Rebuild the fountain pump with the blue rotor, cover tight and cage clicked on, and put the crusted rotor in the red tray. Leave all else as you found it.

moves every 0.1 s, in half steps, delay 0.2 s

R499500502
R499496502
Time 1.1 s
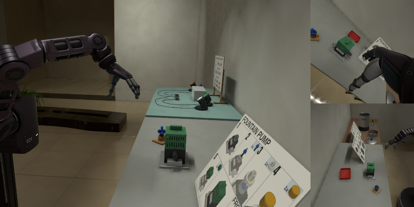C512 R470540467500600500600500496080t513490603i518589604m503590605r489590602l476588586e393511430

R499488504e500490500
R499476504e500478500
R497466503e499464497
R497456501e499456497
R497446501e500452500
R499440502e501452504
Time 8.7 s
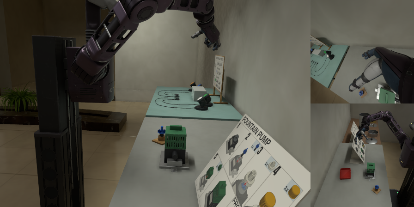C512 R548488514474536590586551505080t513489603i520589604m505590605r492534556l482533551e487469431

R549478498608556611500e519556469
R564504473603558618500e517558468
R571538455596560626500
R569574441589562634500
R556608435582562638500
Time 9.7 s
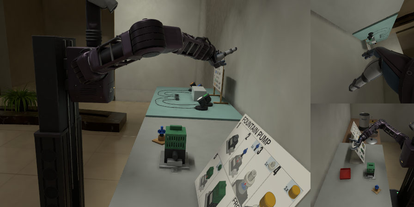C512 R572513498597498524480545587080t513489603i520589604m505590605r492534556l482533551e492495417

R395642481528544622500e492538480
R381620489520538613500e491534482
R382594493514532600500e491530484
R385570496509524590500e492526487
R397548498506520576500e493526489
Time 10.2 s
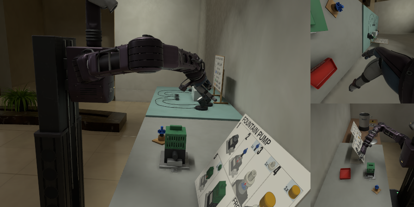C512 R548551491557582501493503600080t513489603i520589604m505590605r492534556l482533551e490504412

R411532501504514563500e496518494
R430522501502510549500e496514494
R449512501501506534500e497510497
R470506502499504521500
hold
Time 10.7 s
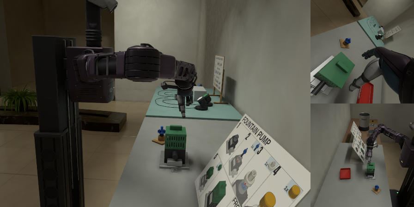C512 R525561490506600500506499600080t513489603i520589604m505590605r492534556l482533551e489508410

hold
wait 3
R499498504
hold
hold
hold
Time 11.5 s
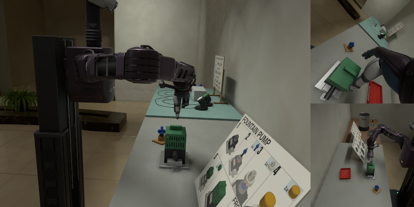C512 R522562490500600500508500600080t513489603i520589604m505590605r492534556l482533551e489509411

R497520503t500506501i500492501m500493500
R495542502t500512501i500485501m500488500
R493558502t500513501m500488500
R495558502t500512500i500489500m500488500
R497552503t500512500i500488500m500488500
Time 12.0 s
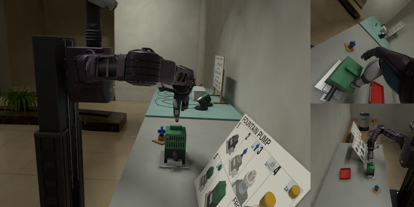C512 R522568490500600500508500600065t513500605i520576605m505579605r492534556l482533551e490512411

R499540504t500513500i500488500m500488500
R499522502t500512500i500490500m500488500
Rt500510499i500496499m500496499r500500499l500500499
Rt500502500i500498500m500496500
R497500501t500505499i500496499m500496499
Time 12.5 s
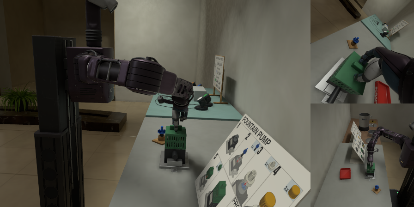C512 R521576490500600500508500600031t513517604i520561605m505562605r492534556l482533551e491516411

Rt502518495i499488498m500489497r500500498l501500498
Rt500503500i500496500m500496500r500500501l501500500
Rt500500501i500498501m500497501r500500501
Rt499493502i501499501m500499502l500500501
Ri500497501m500496501
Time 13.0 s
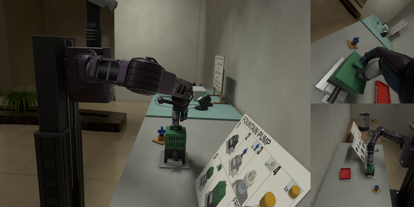C512 R521576490500600500508500600018t513524604i520554605m505556605r492534555l482533550e490516411

Ri500495500m500495500
Rt500498500i500495500m500495500
Ri500494500m500495500
Ri500499500m500495500
Rt501512498i499495498m500496498r500500499l500500499
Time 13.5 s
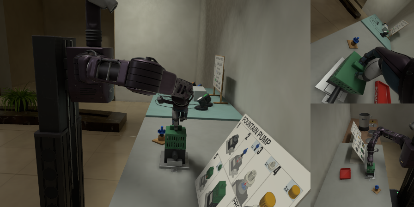C512 R521576490500600500508500600017t512520605i520550606m505550606r492534555l482533550e490516411

Rt502524493i498489495m499491494r500500498l500500498
Rt504534485i497483492m499485491r500500497
Rt505534481i496481490m499483489l501500498
Rt505534481i494480490m500481489r500500498l501501498
R497496501t505535481m501482490r500500498
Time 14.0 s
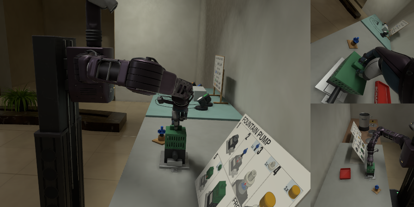C512 R521576490500600500508500600008t513527604i523547605m502547604r492534553l482533548e490516411

R499494502i495480490r500500498l500500498
R499492502r500500498l500500498
R499490502
R499486502m498483490r500500498l500500498
R499482504
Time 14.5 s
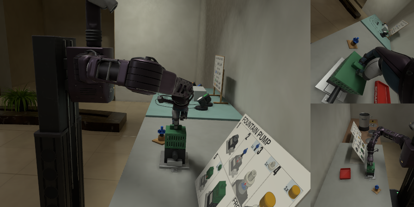C512 R521575490500600500508500600008t513527604i520547605m506547605r492534550l482534545e490516411

R497476503e498482499
R497464503t504535481r500501499l500501499
R499450502
R499442502
R499440502
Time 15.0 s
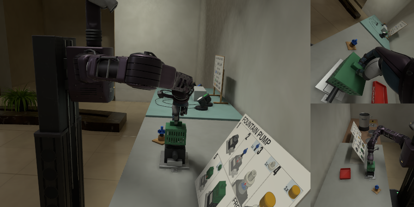C512 R521568490500600500508500600008t513527604i520547605m505547605r492534548l482534543e490512411

R497452501r499501499l500501500
R499470502
R499486504
hold
hold
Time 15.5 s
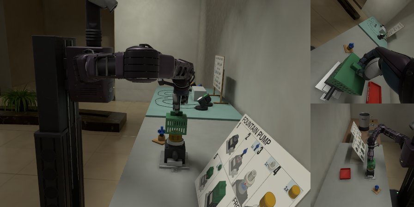C512 R521559490500600500508500600008t513527604i520547605m505547605r491535547l482535543e489508410

hold
R493492483t504532483i496482491m499485491r500501500
R486488461t503528487i496484493m499487493
R477492431t502525489i497486494m499489494
R470502409t502522491i496488495m500490495e421514447
R467510398t503521492i495490496m500490495e407516445
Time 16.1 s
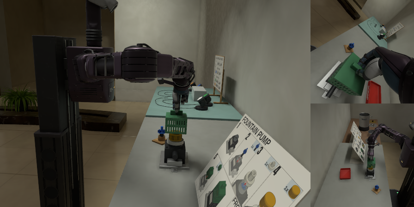C512 R520557485500600500508500600008t512526604i523546605m505547605r491536547l482535543e483509406

R466510395500500500500t504520493i497490496m501491496e404520452
R466512395t503519493i498490496m500492496e406522461
R468514396t503518493e407518468
R469526400t503518494i498491496
R472542408t503517494
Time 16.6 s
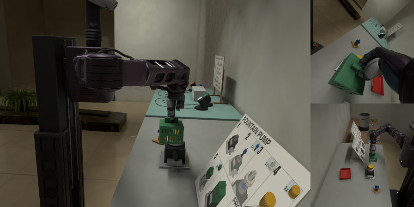C512 R513560460500600501508499600009t512526604i520547605m506548605r491536547l482535543e461513395

R479570431m499493496
R488590460m499493497
R495604484
R499604496
R500586500
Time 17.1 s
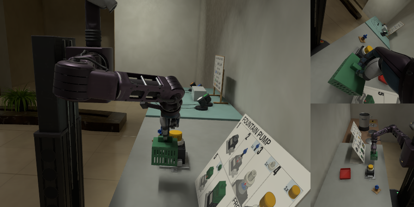C512 R508575443500600501508499600009t513526604i519547605m505547605r491536547l482535543e451518392

R499566502
R499546502
R499530502
R499516502
hold
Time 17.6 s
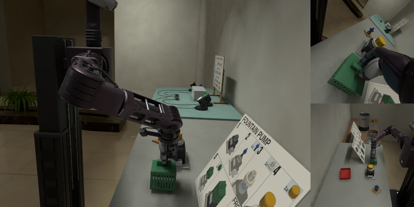C512 R508592443500600500508500600009t513526604i519547605m505548605r491536547l482535543e455521393

hold
R499500502t501513496i499493498m500496498
R499498502t500504499i500498499m500498499
Rt500499500i500501500m500501500
R499494502t500497500i500503500m500503500
R499476502t500496500i500505500m500505500
R499452502t500484500i500519500m500519500r500498502l500499503
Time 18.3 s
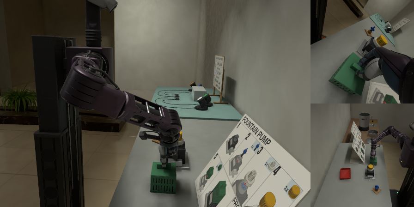C512 R508593443500600500508500600012t512524604i519548605m505548605r491536547l482535543e455521393

R501424504t500474500i500526500m500529500r500499503
R502410511500502500500t500478500i500527500m500526500r500498506l500499503
R510418537500514500500t500488500
R520440570500528500500m500506500r500500503l501498503
R528468596500538500500r500500502
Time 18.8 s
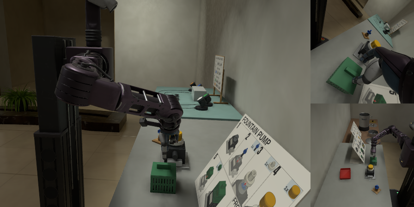C512 R508579444501600500509500600066t512499604i519578606m505578605r491534552l481534546e452518392

R532488610500544500500r500500502l501499502
R534500615502546501500l500500501
R534502617502546501500l500500501
R532502617502546501500
R531500614501544498500e610486555
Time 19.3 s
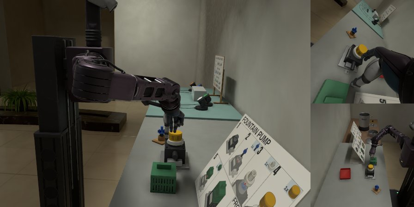C512 R515573467500600499541501591071t512497605i519581605m505581605r491534555l482533549e468518397

R526500596501538496500e594486553
R519500568501526496500e567492544
R508502537503516499500
R502500518
R500500506
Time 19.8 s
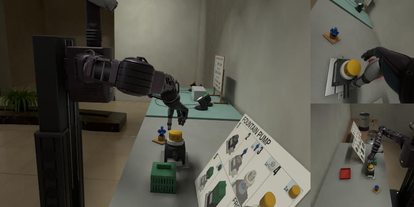C512 R521573489500600500566500575071t512497605i519581605m505581605r491534555l482532550e487516408

hold
hold
R499516504
R499532504
R499542502
R499542502
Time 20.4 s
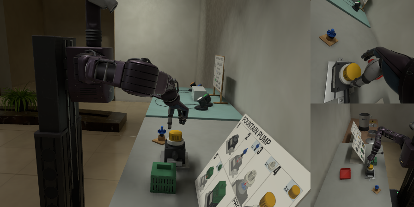C512 R521575490500600501567499574071t512497605i519581605m505581605r491534555l482532550e488518409

R499538502
R499532502
R499518502
hold
hold
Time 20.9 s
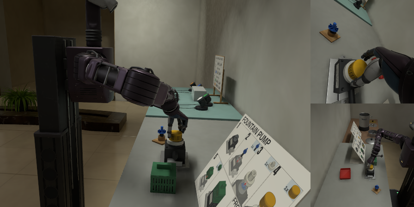C512 R521584490500600501567499574071t512497605i519581605m505581605r491534555l482532550e488524410

R499500502
hold
Rt500504500i501496500m500495500
hold
Rt500504500i500496500m500495500
Rt500504500i500496500m500495500
Rt500504500i500496500m500495500
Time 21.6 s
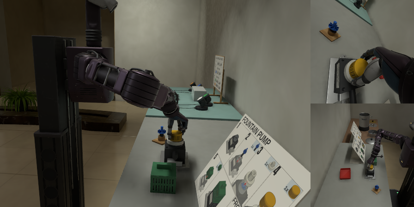C512 R521585490500600501567499574063t512501605i520577606m505576605r491534555l482532550e488524410

Rt500504500i500496500m500495500
Rt500504500i500496500m500495500
Rt500504500i500496500m500495500
Rt500504500i500496500m500495500
Rt500499500i500496500m500500499
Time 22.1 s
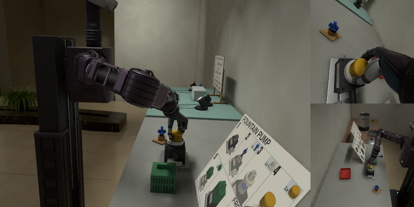C512 R521585490500600501567499574050t513507605i520570606m505569606r491534555l482532550e488524410

Ri500495500
Ri500495500
Ri500500499
Rt500506500i500499500m500498501
Rt501511500i499497500m500496500r500500498l501501498
Rt501513499i499494499m500494499
R499488502i499493499r500500497
